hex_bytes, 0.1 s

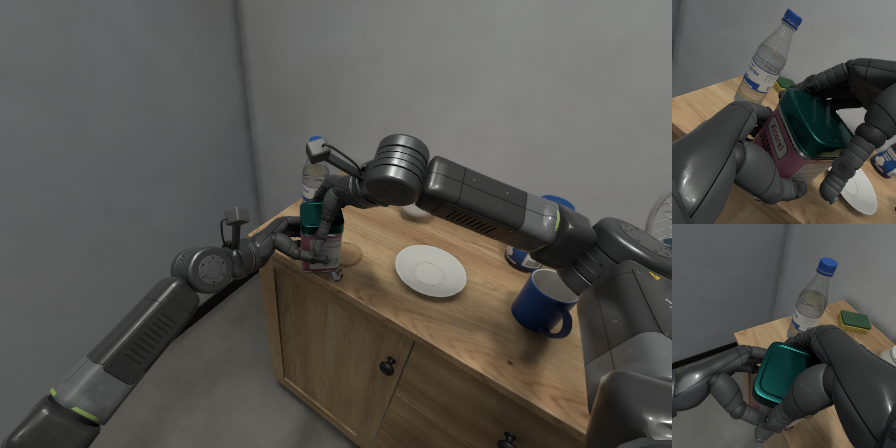R -14 365 449, -41 91 -4, -10 0 99, 96, tips 15 -14 122, 21 106 124, 4 106 126, -13 107 121, -28 105 102. L -6 414 449, 93 35 12, 13 1 -99, 67, tips 16 -6 125, 21 -88 125, 4 -88 125, -13 -88 122, -28 -86 110. Camera 500, 4 63 78, 100 -6 0

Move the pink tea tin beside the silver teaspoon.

80C7F97C67F97507FD0008008008008008008008008008008008008008008008008008008008008008007477ED7FD7FE800800800800800800800800800800800800
